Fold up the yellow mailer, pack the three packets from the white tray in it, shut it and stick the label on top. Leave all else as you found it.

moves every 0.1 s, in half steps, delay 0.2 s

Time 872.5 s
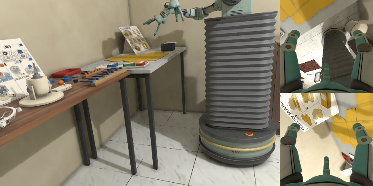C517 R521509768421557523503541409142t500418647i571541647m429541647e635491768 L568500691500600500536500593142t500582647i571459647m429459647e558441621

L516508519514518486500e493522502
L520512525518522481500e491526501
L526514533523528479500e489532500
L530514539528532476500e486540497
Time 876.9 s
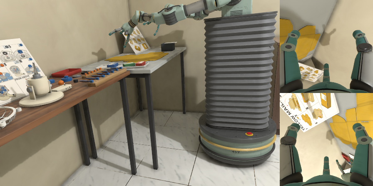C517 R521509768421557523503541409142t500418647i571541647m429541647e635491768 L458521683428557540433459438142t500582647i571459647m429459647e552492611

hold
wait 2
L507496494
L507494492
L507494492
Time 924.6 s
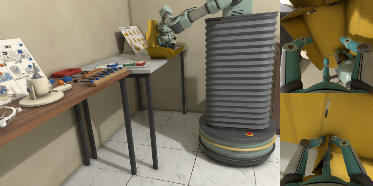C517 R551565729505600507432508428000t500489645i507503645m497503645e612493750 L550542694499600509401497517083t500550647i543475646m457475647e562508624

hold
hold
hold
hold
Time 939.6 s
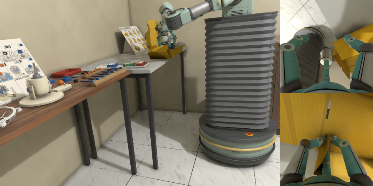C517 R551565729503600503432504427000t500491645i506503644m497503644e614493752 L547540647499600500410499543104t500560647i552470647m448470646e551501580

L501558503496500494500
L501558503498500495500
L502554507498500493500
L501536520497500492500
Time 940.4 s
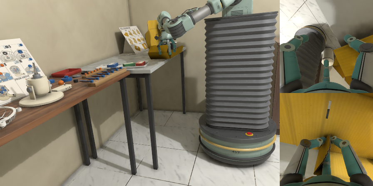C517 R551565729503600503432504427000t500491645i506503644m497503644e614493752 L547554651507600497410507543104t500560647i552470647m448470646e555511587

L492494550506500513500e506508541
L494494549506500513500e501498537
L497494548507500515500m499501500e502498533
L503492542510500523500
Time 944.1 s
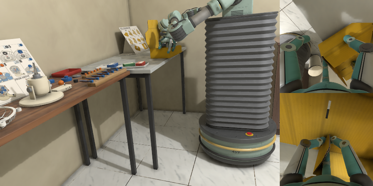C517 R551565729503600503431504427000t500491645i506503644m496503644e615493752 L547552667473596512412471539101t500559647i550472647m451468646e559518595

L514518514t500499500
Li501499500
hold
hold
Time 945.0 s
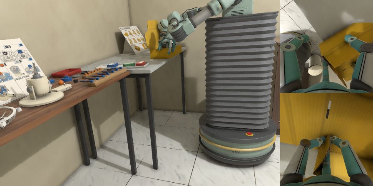C517 R551565729503600503432504427000t500491645i506503644m496503644e614493752 L547553667475596511412473539103t500561646i551471647m450468646e559518595

L508486507502506505500
L508488512502506505500
L511490515
L512492519
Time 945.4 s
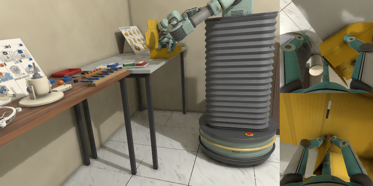C517 R551565729502600502431503427000t500491645i506503644m497503644e615493752 L547551667473596513413470540103t500560647i551471647m449468646e559518594

L515494523
L515496527
L516496530499506497500
L517498528499508497500
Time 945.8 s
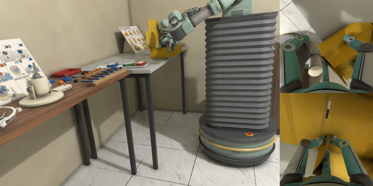C517 R551565729502600503431503427000t500490645i506502644m497503644e615493753 L547550668472595513413469539102t500559647i551471647m450467646e558517595

hold
hold
L514498520
hold
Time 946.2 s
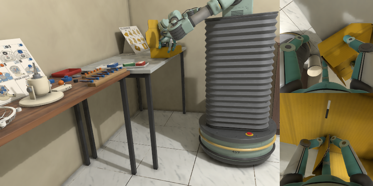C517 R552565730502600503431504428000t500490645i506502644m496502644e615493753 L548550669472595512412470538102t500559647i551471647m451466646e558516597

hold
L510500514500512496500
L508502507498512495500
L504506501497512492500
L501508496497512492500e506512496
L498508493497510492500e507512494
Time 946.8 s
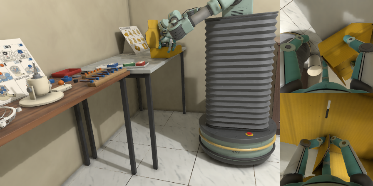C517 R552565730502600503431504427000t500490645i506502644m496502644e615493753 L548551669473596512412471539102t500559647i551471647m450467646e558516596

L497508490497508492500
L494504487
L494502487
L494502487
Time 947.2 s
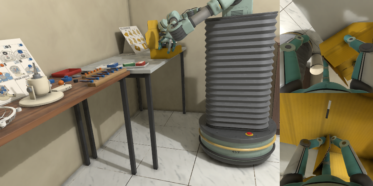C517 R552565730503600503432504427000t500490645i506502644m496503644e614493752 L547552668477597511413475542103t500560647i551471647m449469646e559517595

hold
hold
hold
hold
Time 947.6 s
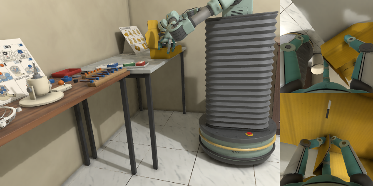C517 R552565730503600503432505427000t500490645i506502644m496503644e614493752 L546552666478597511413475543103t500560647i551471647m448469646e559517593

L502494501501500503500
L503490503503500508500
L505488508505500510500
L506490511
L510494514
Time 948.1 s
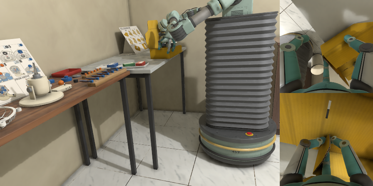C517 R552565730503600503432505427000t500490645i506502644m496503644e614493752 L547551666475596512414472542103t500559647i551471647m449469646e559517593

L509496516
L510498519
L508498518
L507498515
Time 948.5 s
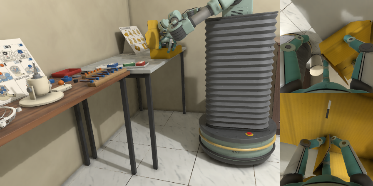C517 R552565730503600503432505427000t500490645i506502644m496503644e614493752 L548550669473595513414470542102t500559647i551471647m450469646e559517595

L503500508500500500500
hold
hold
L502502507499500497500
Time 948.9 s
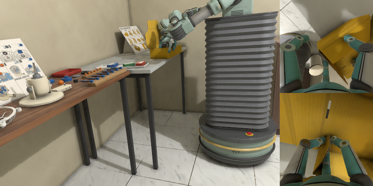C517 R552565730503600503432504427000t500490645i506502644m496503644e614493752 L549550671473595513414470542102t500560647i551471647m450469646e559517597

L505502515498500495500
L506506517497500492500
L506510517495500490500
L501514513494500487500
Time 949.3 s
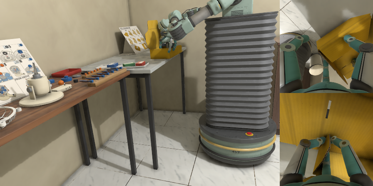C517 R552565730503600503432504427000t500490645i506502644m496503644e614493752 L550551672475596512414472542102t500560647i551471647m450469646e559516599

L501516509493500485500e507508520
L498512506e507508515
L497510501493502491500
L490512505476516489500
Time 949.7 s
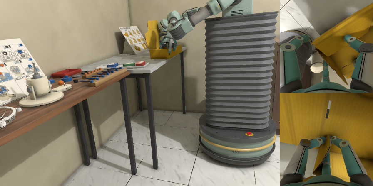C517 R552565730503600503432504427000t500490645i506502644m496503644e614493752 L550552674481598510412478543103t500561646i551471647m450469646e559516602

L481514510460534482500
L472522511458554480500t500494501i496502500m503503501e494456566
L467530507467566479500e503480548
L466540494478566479500e512510524
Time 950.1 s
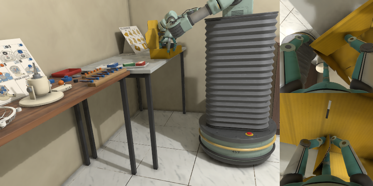C517 R552565730503600503432504427000t500490645i506502644m496503644e614493752 L548552676486599498420490559103t500561646i550471647m449469646e558511609

L466544483484560479500t500496500
L472530479489540479500
L480522480491518479500
L489518479492492482500
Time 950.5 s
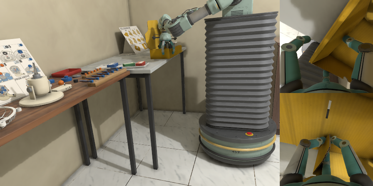C517 R552565730503600503432504427000t500490645i506502644m496503644e614493752 L544559674495599491444505583097t500556646i547472647m450470647e560513612

L493512478495476490500
L498504478498468495500
L500500478498468499500
L500498483500470500500
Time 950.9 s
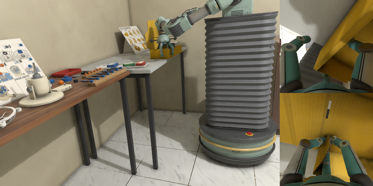C517 R552565730503600503432504427000t500490645i506502644m496503644e614493752 L543561671504599487439512578097t500557646i547472647m450470647e559512612

L499498485500474500500
L500502489501480498500
L499508491500488496500
L497514492498492495500
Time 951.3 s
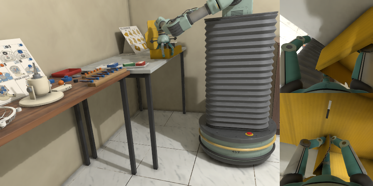C517 R552565730503600503431504427000t500490645i506503644m496503644e614493752 L543561669506599488428513569097t500559646i547472647m452471647e558511609

L495516492496494494500
L497516492
hold
hold
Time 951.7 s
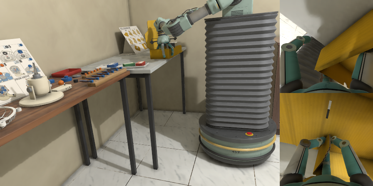C517 R552565730503600503431504427000t500491645i506503644m496503644e614493752 L543562670509599488428515568097t500559646i547472647m452471647e558512610

hold
L491508495498504499500
L488506498498510499500
L487504501497516501500
L490500505497520503500
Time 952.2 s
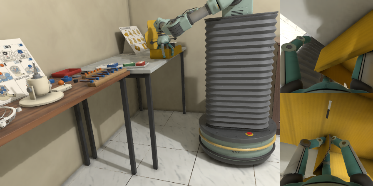C517 R552565730503600503431504427000t500490645i506503644m496503644e614493752 L543562670510599489429515569097t500558646i547472647m452470647e559512610

L493494506498522506500
L497492507500522506500
L500492506500516504500t500505501i505497500m497499500
L500494504501510503500
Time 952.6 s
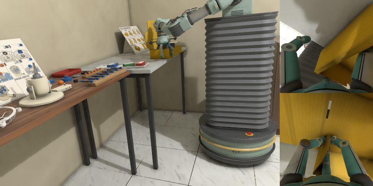C517 R552565730503600503431504427000t500490645i506503644m496503644e614493752 L542562670507599487437515576096t500556646i547472647m450471647e559512612

Lt500503500
hold
hold
hold
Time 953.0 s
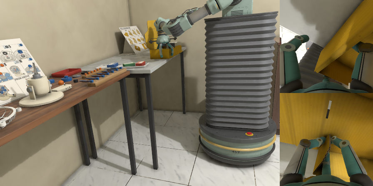C517 R552565730503600503431504427000t500490645i506503644m496503644e614493752 L542562671504599487441513580104t500560647i552470647m448470647e559512612

hold
L499498497
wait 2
L503478497504492512500e496498488
L511456498510482525500e487490473
L523442500513468544500e481480467
L532440501516458553500e478470473
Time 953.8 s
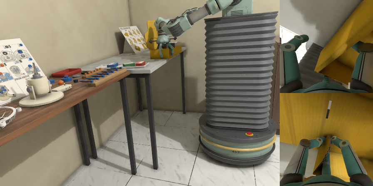C517 R552565730503600503431504427000t500490645i506503644m496503644e614493752 L542560671502599488440511579104t500560647i552470647m448470647e558511610

L536450501523454552500
L532462495532456544500m501502500
L524482488546462526500
L514500480551470511500
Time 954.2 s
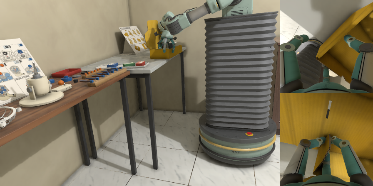C517 R552565730503600503431504427000t500490645i506503644m496503644e614493752 L546551672476597495424484563105t500560647i552470647m447468647e555507605

L503512482538480495500m500503500
L497518490518490486500
L494518498502496484500m500503500
L496518500495498485500m501503500
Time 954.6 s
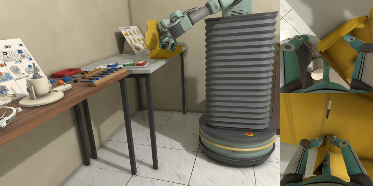C517 R552565730503600503431504427000t500490645i506503644m496503644e614493752 L548551669469594514417466544105t500560647i552470647m447469647e557515594

L497516501494500489500
hold
hold
L496516499t500499501m500503500
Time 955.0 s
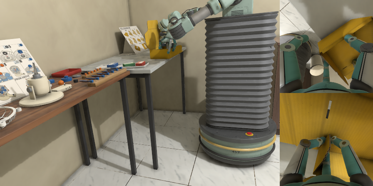C517 R552565730503600503431504427000t500491645i505503644m496503644e614493752 L548552670474596514415470544105t500561646i552470647m448470646e557515595

hold
hold
Lt500499502
L498508499m500501500
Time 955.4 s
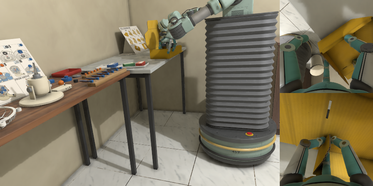C517 R552565730503600503431504427000t500491645i505503644m496503644e614494752 L548552670473595514415470544104t500560646i552470647m448471646e557515595

L498494499
L496472499e486472510
L498446499e477450510
L475428510495500490500t500493499i494504499m505502500e473434522
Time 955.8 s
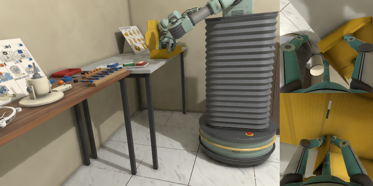C517 R552565730503600503431504427000t500490645i506503644m496503644e614493752 L548551670475596513415471544103t500559648i552470647m448471646e557513595

L434420526492500482500t500491499i492505500e474424546
L427440558487498473500t500497499i496503500m505503500e488430587
L464472595482500468500i496502500m505503500e509444628
L510508613484500468500t500501500e530470646
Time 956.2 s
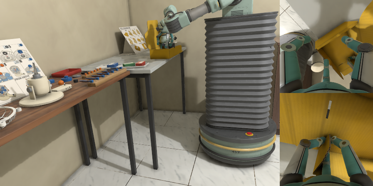C517 R552565730503600503431504427000t500490645i506503644m496503644e614493752 L540539673483598509413480545091t500552647i546474647m452473646e552502601

L535536605487500473500t500499500
L534560575491500484500t500496500
L521578540t500494500i491505500m509505500
L510592514499500497500t500482498i476514495m524514495
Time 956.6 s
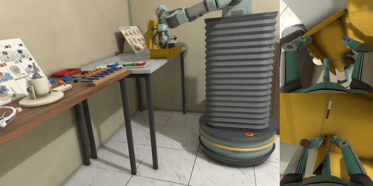C517 R552565730503600503431504427000t500491645i506503644m496503644e614493752 L543543690499600500411499545087t500552647i544474646m456475646e558499622

L502596501t500499500i502499500m499499500
L499592497t500505500
L498578495
L498562495
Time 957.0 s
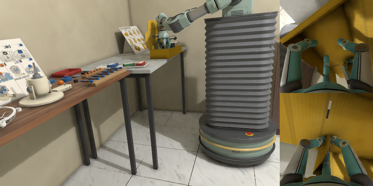C517 R552565730503600503431504427000t500490645i506503644m496503644e615493752 L544558692500600500411501545074t500547646i538478646m462478646e563509625

L498546493
L498530493
L499526491
Li500501501m499500501
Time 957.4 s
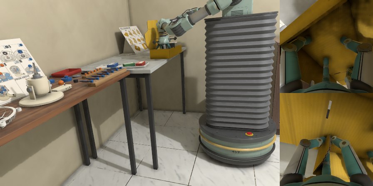C517 R552565730503600503431504427000t500491645i505503644m496503644e614493752 L544565691500600500411500545084t500550646i543474646m457475646e565512625

hold
Li500502502
Lm499500502
R508530490495500496500t500522487i474485479m525485478 Lt500501501
R510524491496502505500t500508496i490494494m510494494 Li500502502
R509516493494502515500t500499500i501500500m499500500
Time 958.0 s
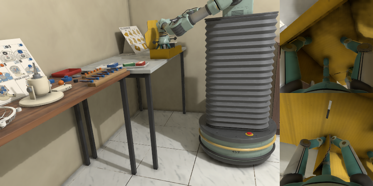C517 R552565730503600503431504427000t500490645i506503644m496503644e614494752 L544565691500600500411500546084t500550646i543474646m457475646e565512625

R508508495495502524500t500498500i502501500m499501500
R510500497494502526500t500497500i503501500m498501500 Li500503502m498501502
R519480496498492523500t500496501i503501500m497501500 L501526492
R527458495503482520500t500484502i512506501m486507501 Lt500502500
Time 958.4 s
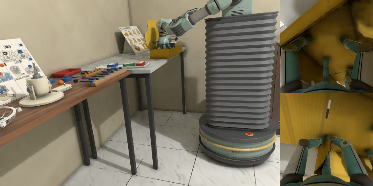C517 R552565729491600501431495428003t500489644i507505645m494505645e620495757 L543565692500600500411500546084t500549647i543473646m457474646e565512625

R534432496508474518500t500473501i520512501m476513500 Li501504502
R536412495511472517500t500472501i525515502m473515501
R541398494509474516500t500481500i522513501m478512500 Lt500502500i501505502
R547392494500478517500t500492500m487507500
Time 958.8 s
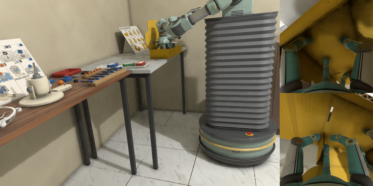C517 R557556729480598502441490420050t500462646i526515646m473516646e628491764 L543565691501600500411501545084t500550647i543474646m457474647e565512625

R565406503474482518500m494503500
R586428511445486520500 Lm497502501
R599452514424488520500 Li501505502
R606468508414488523500
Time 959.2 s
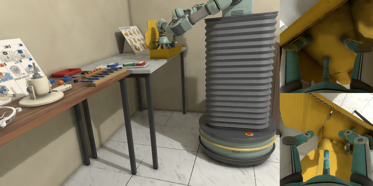C517 R566541729470595490452476416075t500454646i539523646m461523646e642485772 L543565691501600500411501545084t500551647i543474647m457475647e565512625

R604482490410488522500 Li502506501
R597494477415488521500
R566498478439492515500
hold
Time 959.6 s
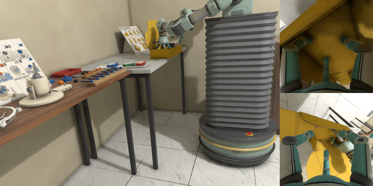C517 R584536727463575446462434435075t500454646i539523646m461523646e672488778 L544565692501600499411501545085t500551647i543474647m457475647e565512625

R510498497486500503500 Lt500499500m496501501
R501500498
hold
hold
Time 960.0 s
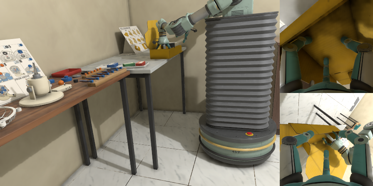C517 R588536725461565435466424445075t500454646i539523646m461523646e679489778 L544565691501600500411501545085t500551647i543474647m457475647e565512625

Li502506501
Lt500499500m495502501
R499502497 Li502507501
Lt500498500
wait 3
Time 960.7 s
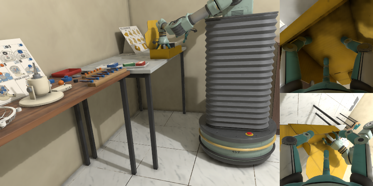C517 R588536725461565435466424445075t500454646i539523646m461523646e679490778 L544565691501600500411501545085t500551647i543474646m457475646e565512625

R494536500
R488570504 Lt500498500m494502501
R475588510
R461576517501500503500 Lt500498500i502507501
R445548522
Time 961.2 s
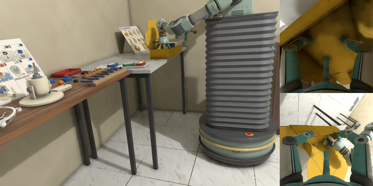C517 R587543725461564434466424445075t500454646i539523646m461523646e677494777 L544565691501600500411501545084t500551647i543474646m457475646e565512625

R430522520 Li502508501
R419504510
R414498495 Lt500497500
R418498473e421514483
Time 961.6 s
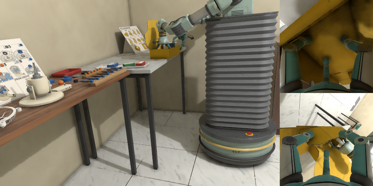C517 R578551729460564434467423445075t500455646i539523646m461523646e668500775 L544565691501600500411501545084t500551647i543474646m457475646e565512625

R426496457 Li503508501
R440496439
R456498425 Lm494502501
R478500417t500500501
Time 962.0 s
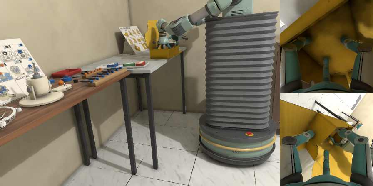C517 R565551725460564435466423445075t500454646i539523646m461523646e656502772 L543565691501600500411501545084t500550646i543474646m457475646e565512625

R497500413 Lm493502501
R519500417
R533500425t500501500
R531500447 Li503509501
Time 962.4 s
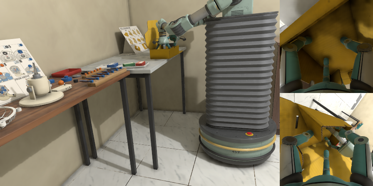C517 R562551712460565435466424445076t500453647i539523646m461523646e651503771 L543565691501600500411501545084t500550646i543474646m457475646e565512625

R520500471 Li503509502
hold
Rt500502499
Li504509501
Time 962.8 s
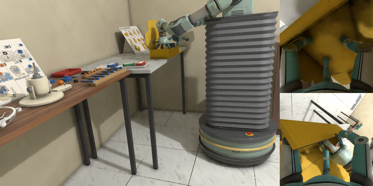C517 R566551704460565435467424444076t500453647i539523646m461523646e653504771 L543565691501600500411501545084t500550647i543474646m457475646e565512625

R501498498
R490488520t500502500
R478476545t500503500 Lt500499501i504510501
R472458568 Lm492502502
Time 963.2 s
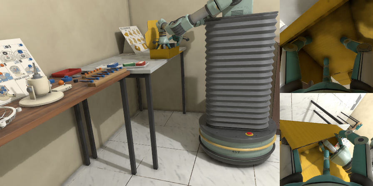C517 R566551704460565435467424444076t500454646i539523646m461523646e653504771 L543565691501600499411501545084t500550647i543474647m457475646e565512625

R475442578
R490422577t500500501 Lt500499500
R503412572t500499500
R509430550 Lm492502501
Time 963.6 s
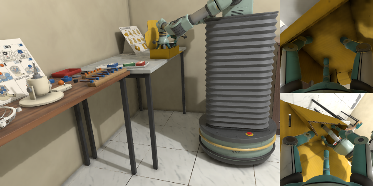C517 R562543716460564435467424445074t500456647i539523646m461523646e653499773 L543565691501600500411501545083t500549647i544476647m457475647e565512625

R505458526 Li504508501
R502484507t500499500 Lt500500499i503507501
hold
hold
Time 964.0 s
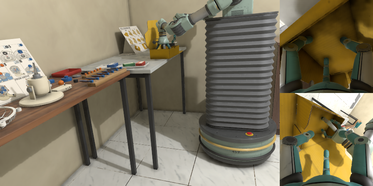C517 R563534722460564435467423445075t500455646i539523646m461523646e655494775 L543565691501600500411501545083t500549647i544476647m457475647e565512625

Lt500501500m492501500
Li504506500
R500500500
R518502513520498510500 Li504505501
